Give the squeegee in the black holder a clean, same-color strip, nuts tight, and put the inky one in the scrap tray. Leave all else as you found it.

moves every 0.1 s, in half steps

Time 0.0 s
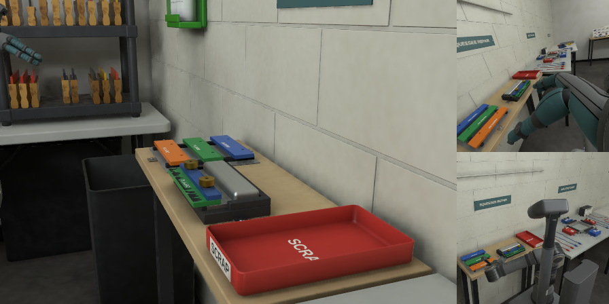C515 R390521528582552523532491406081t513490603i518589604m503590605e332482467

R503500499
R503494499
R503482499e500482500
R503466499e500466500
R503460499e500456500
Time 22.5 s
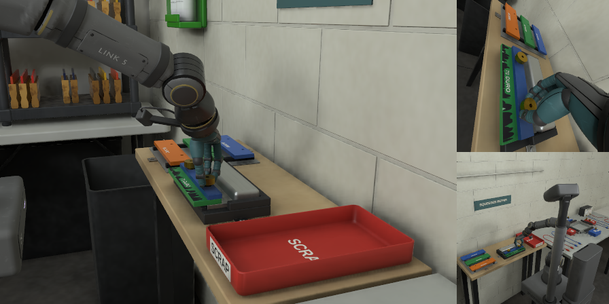C515 R489568453500600500528500596019t513523604i520554605m505555605e416489401

R503500499500362500500
R503502499499362502500
R501502498499362502500
R500502500499362502500t498522492m500492496
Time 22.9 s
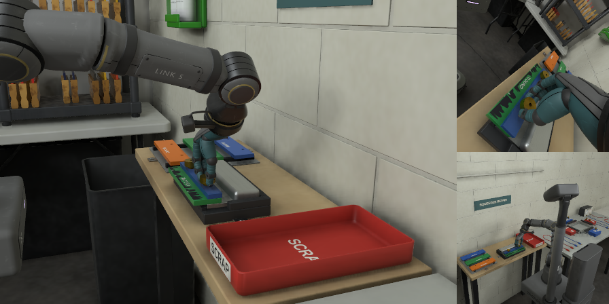C515 R489568453501600500462500593019t515523604i520554605m505555605e431505401

R500504500497362501500
R500502500497360501500
R499502502497376503500
R499500502497416503500
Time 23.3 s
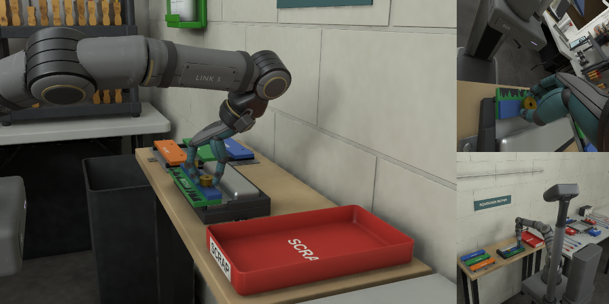C515 R489568453501600502406500535019t514524604i520555605m505556605e442515416

Rt498520493m500489496
hold
hold
hold
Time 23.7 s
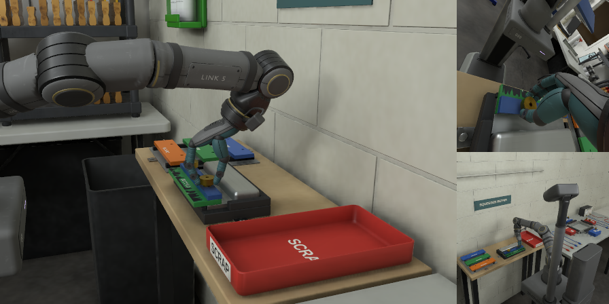C515 R489568453500600502403500524019t513524604i520555605m506556605e443516420

R500500500500500500500
hold
hold
hold
R499498502t498519494
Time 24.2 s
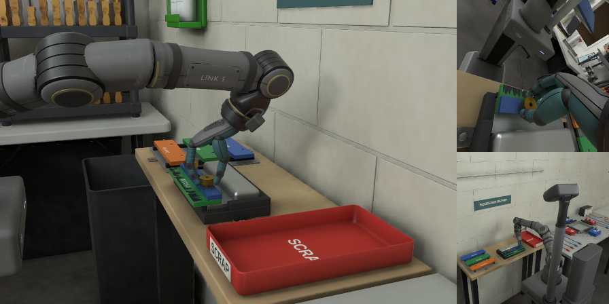C515 R489568453500600503403500524019t513524604i520555605m506556605e443516420

R499498502496506500500t499509497i499496499m500495498
R499498504493514501500t500499500i500501500m500500501
R499500504493534501500m500501500
R497500503495558502500t500499500i500502500m500501500
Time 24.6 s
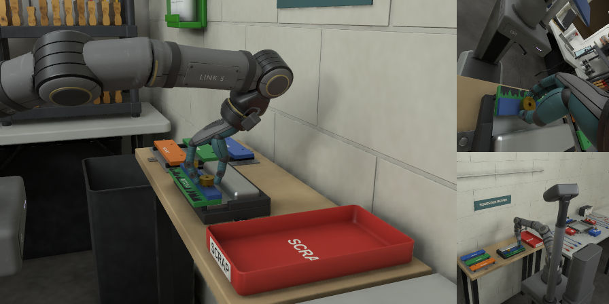C515 R489568453500600501406500534023t513522604i520557605m506558606e443516419

R498500499497592501500t500499500i500502500m500502499
R498500499500622500500t500498500i500503500m500504500
R498498499500640500500t500495500i500505500m500504500
R498500499499650502500i500503500
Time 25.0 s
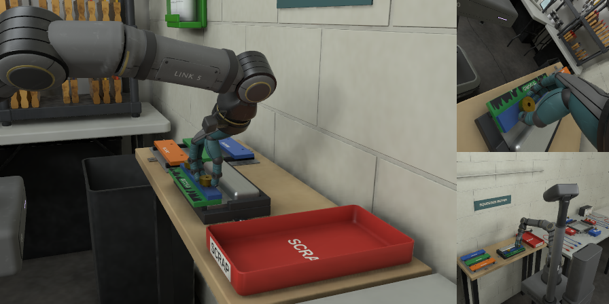C515 R489568453501600500447501585031t513518604i520561605m506561606e436508407

R498500499501652503500
R498502499501654503500m499501500
R499502497502654501500
R499504497502652501500
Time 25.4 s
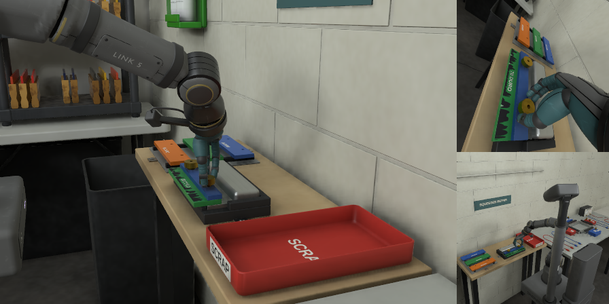C515 R489568454500600499529501596034t513516604i520562605m505563606e420493400

R499504497500648500500
R500506496500642500500
R501500496501620498500
R503496497501594496500
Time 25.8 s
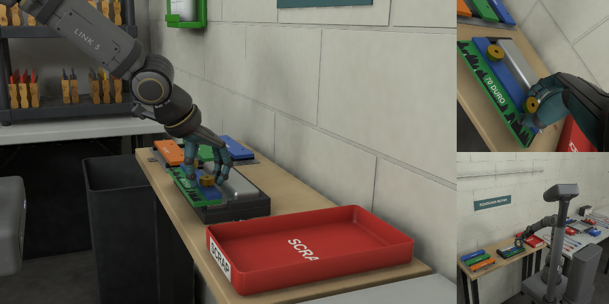C515 R489569453498600499587502549034t513516604i520562605m505563606e408478417

R505492498500574496500
R504492500501562498500
R502492501501558498500
R502494501501562498500
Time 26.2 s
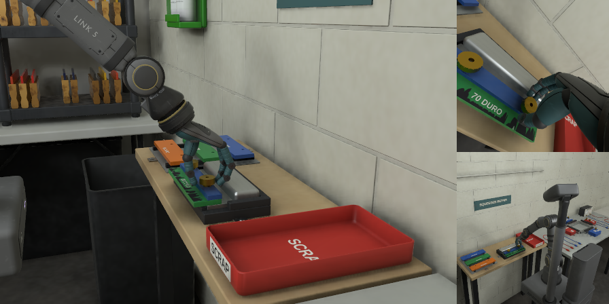C515 R489568453499600500599501516034t513516604i520562605m505563606e403474432

R502496501500568500500
R504496500498574499500
R505496498499580497500e503508546
R505496498499598497500
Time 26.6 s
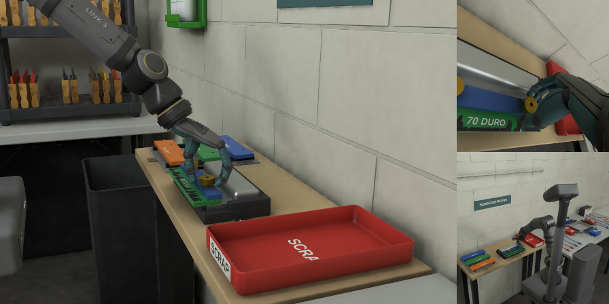C515 R489568453499600500597501475034t513516604i520562605m505563606e402475441

R505496498499620497500
R503498497499638497500
R502500501498648499500
R500500500498652499500
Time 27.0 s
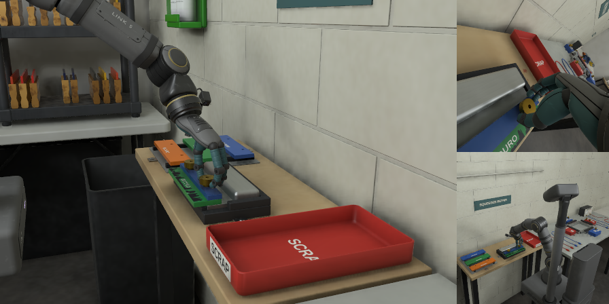C515 R490568453500600501561501421034t513516604i520562605m505563606e408480451

R497502501498652499500
R497502501499650502500
R497502501499650502500
R497500501501650503500
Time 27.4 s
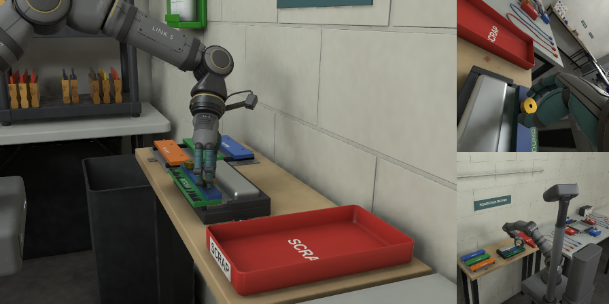C515 R490568453501600500470500405034t513516604i520562605m505563606e421493460

R497500501501648503500
R498498499499616502500
R499498497499570502500
hold
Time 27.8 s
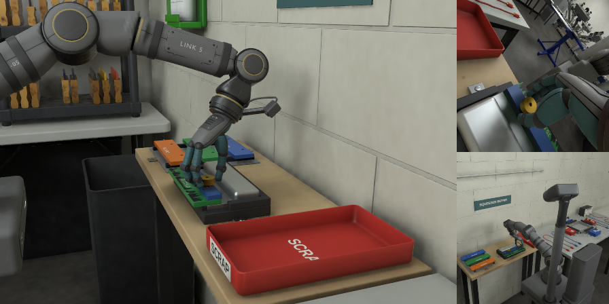C515 R489568453500600499422500437034t513516604i520562605m505563606e433505458

hold
hold
hold
Rt500504500i500496500m500495500
R500500500500498500500t500510500i500491500m500490500
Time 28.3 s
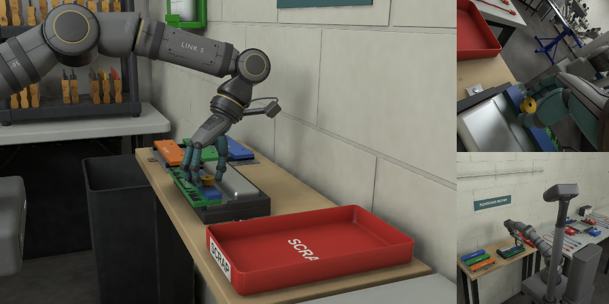C515 R489568453500600500420500441032t513517604i520561605m505562606e433506457

R500500500500494500500t500508500i500493500m500493500
R500500500500490500500t500507499i499497500m500497499
R500498500500480500500t501513496i499496498m500495497
R501500498500470500500t502521493i498492497m500491496
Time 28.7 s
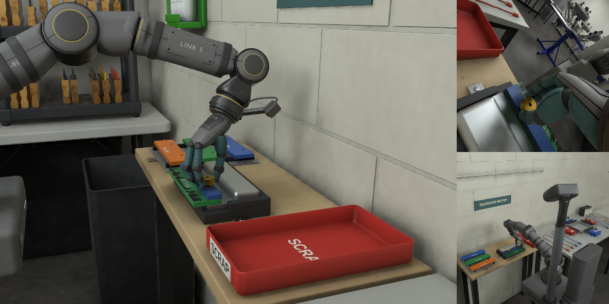C515 R489568453500600500423500437022t513522605i520556605m505556605e433505458

R501498498500452500500
R501498498500432500500t501520493i499490497m500490496
R501498498500406500500
R500498500500384500500t500517495i499492498m500491497
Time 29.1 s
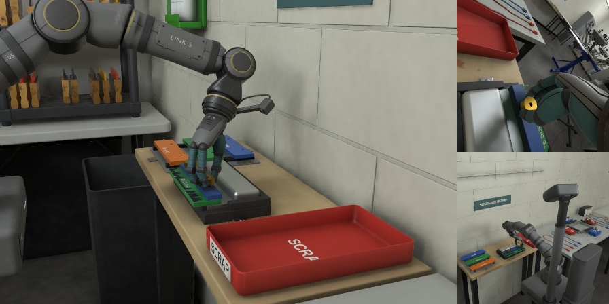C515 R489568453500600500448500414020t514524604i520555605m505556605e427500460

R500498500500370500500t499513496i499494498m500493497e421416488
R500498500500366500500
R500498500500364500500t500514496i499494499
R500498500500362500500t501517495i499494499m500492497
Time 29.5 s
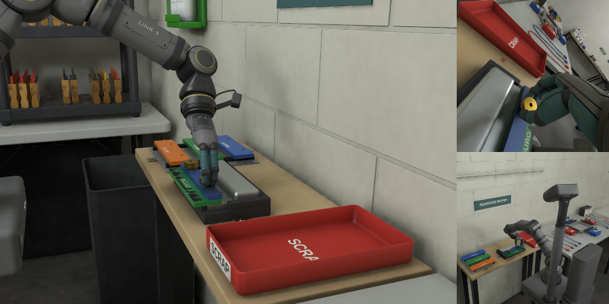C515 R489568453500600500519500402020t513523604i520555605m505556605e415486457

R500498500500362500500t501519494i499493498m499491497
R499498502500362500500t502521493i499492498m499490497
R499498502500364500500
R499498502500368500500
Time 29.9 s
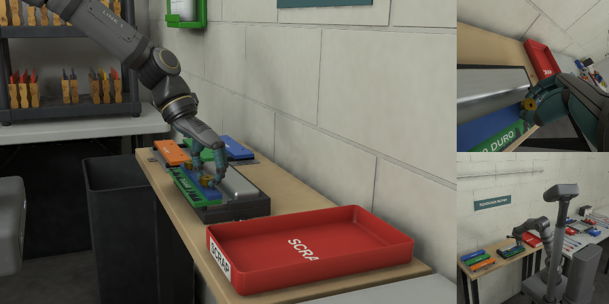C515 R489568453499600500583500444019t513523604i520554605m504555605e404477447

R500498500500386500500
R500500500501408498500
R500500500501424498500t501517495i499493498m501491497
R502500501501432498500t500514496i499494498m501493497
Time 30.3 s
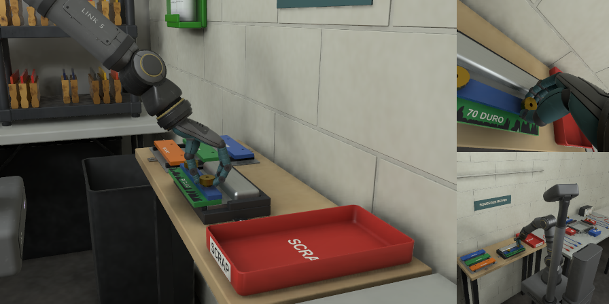C515 R489568453499600500600501493019t513524604i520555605m504556605e401474438

R503500499500432500500t501515496
R503500499500432500500t501517495i499493498m500491497e519506432
R503498499500432500500t502520493m499490496
R502498501501430498500t502521493i499492498
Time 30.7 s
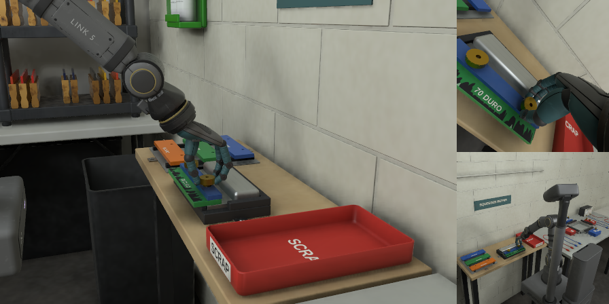C515 R489568453499600499594501534020t513523604i520555605m505556605e404475428

R502498501503412499500
R502498501503390499500
R504498501503374499500
R504498501503366499500
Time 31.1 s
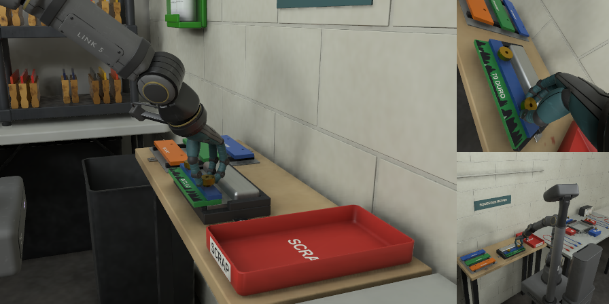C515 R489568453500600499569501572019t513523604i520554605m504555605e411481413

R503498499502362501500
R503498499502362501500
R503500499499362502500
R500502500499362502500
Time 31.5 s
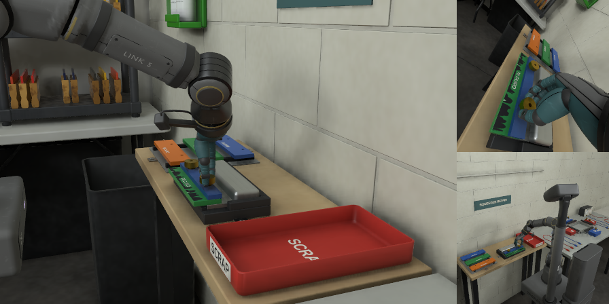C515 R489567453501600500490500600019t515522605i521554605m504554605e424494405

R500502500497362501500t498522492m500493497
R500502500497362501500
R500502500497362501500
R500500500497364503500
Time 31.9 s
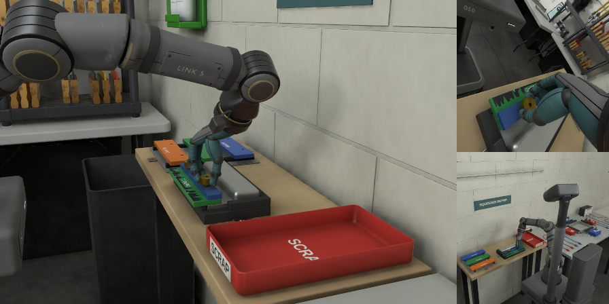C515 R489568453501600501424500565019t514523604i521555605m504555605e438507413

R499500502497396503500
R499500502497438503500
hold
Rt498520493i498491497m500491497
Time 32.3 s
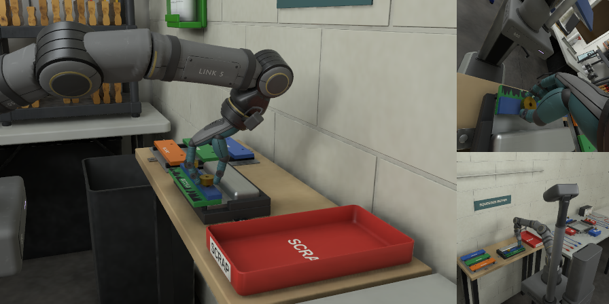C515 R489568453500600501403500525019t514524604i521555605m504556605e442513422

hold
hold
R500500500500500500500
hold
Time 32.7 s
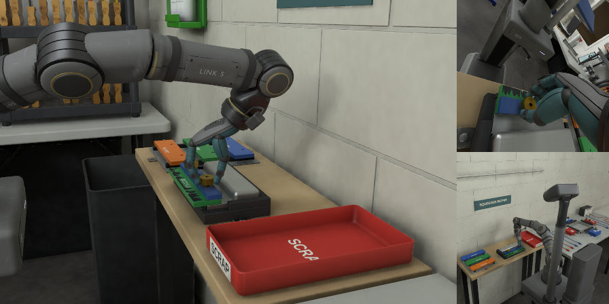C515 R489568453500600501403500524019t513524604i520555605m505556605e442513423

hold
hold
R499500502496506500500t499514496i499493498m500493498
R499500504496514500500t500504499i500498499m500498499
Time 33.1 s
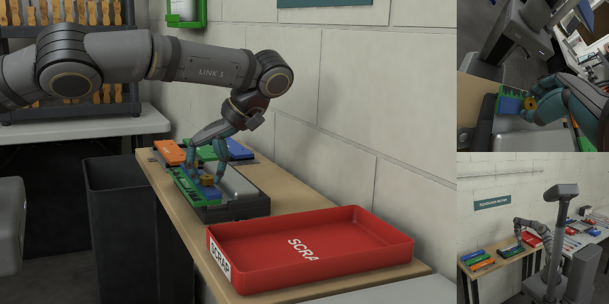C515 R489568453500600502403500525020t512524604i520555605m505556605e442513422

R499500504496534500500t500499500i500501500m500501500
R499500504496558500500t500499500i500502500m500501500
R499500502497592501500t500499500i499502500m500502500
R498498499497622501500t500498500i500502500m500503500
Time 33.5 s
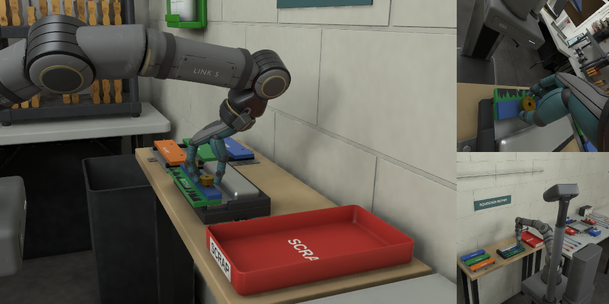C515 R489568453501600500414500551024t512521604i521558605m505558605e440510417

R498498499499640502500t500495500i500505500m500505500
R498498499501650503500i500505500
R498500499502652501500i499503500
R499502497502654501500m501501500
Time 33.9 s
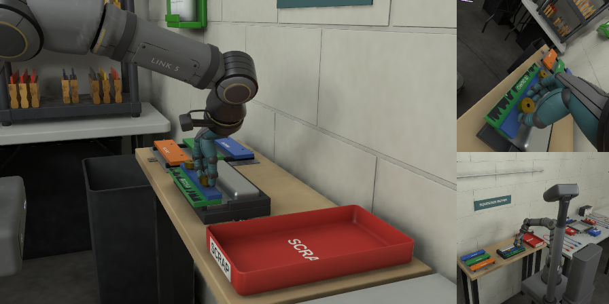C515 R489567454501600500476500597033t512517604i520562605m505562605e427496406

R499502497502654501500
R499502497501652503500
R500504496499648502500
R500504496498642499500
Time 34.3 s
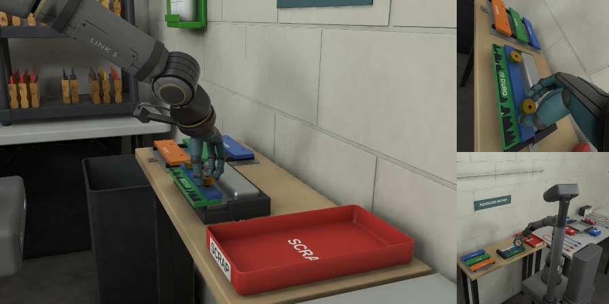C515 R489568454499600500558501582034t512516604i520562605m506563605e412481412

R501502496499620497500
R503496497501594496500
R504494500501572496500
R504494500501562498500
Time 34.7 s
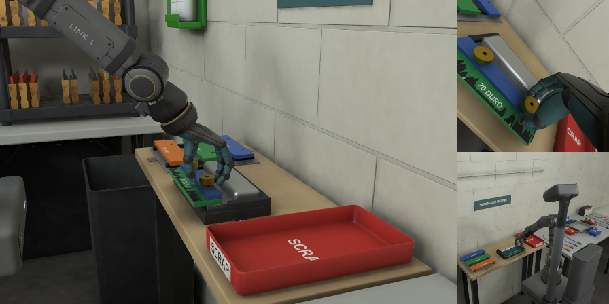C515 R489568453499600500594501535034t512516604i520562605m506563605e404475428

R502496501501558498500
R502496501501560498500e483498558
R502496501500566500500
R503496499500572500500
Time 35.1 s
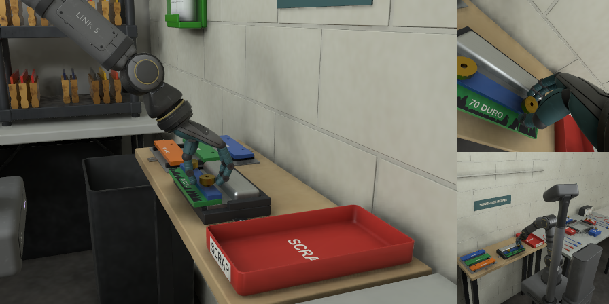C515 R489568453499600500600501503034t512516604i520562605m506563605e401474437

R504494500499576497500
R505496498499590497500
R505496498499614497500
R505498498499634497500
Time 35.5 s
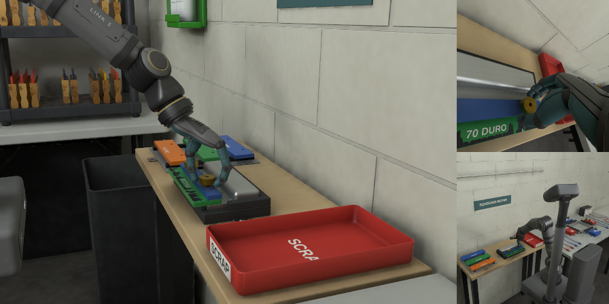C515 R489568453499600501593501463034t512516604i520562605m506563605e402476446

R503498499498646499500
R500500500498650499500
R499502502498652499500
R497502503500652500500
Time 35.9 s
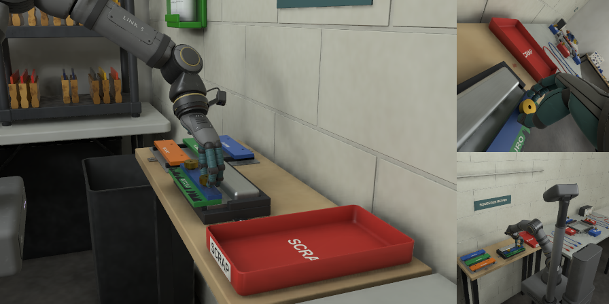C515 R490567453500600500537500407034t512516604i520562605m506563605e412486459

R497502503499652502500
R497500501501650503500
R498500499501650503500
R498500499501624503500
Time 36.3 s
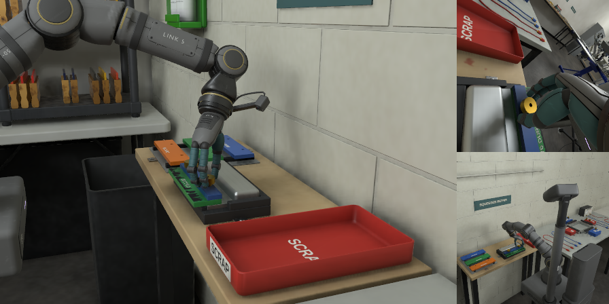C515 R490568453501600500454500411034t512516604i520562605m506563605e427501462

R498500499501578503500
hold
hold
R499498497500504500500
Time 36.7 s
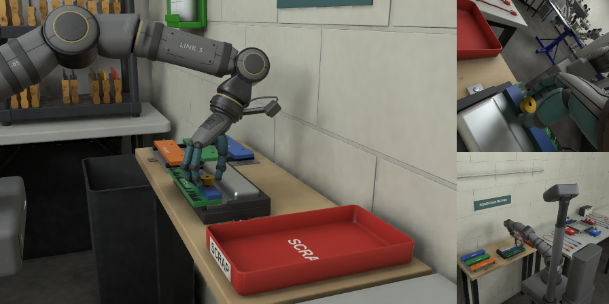C515 R489568453500600500420500440034t512516604i520562605m506563605e433507459

hold
hold
Rt501503500i500498500m500497500
R501500498500498500500t501509500i500492500m500491500
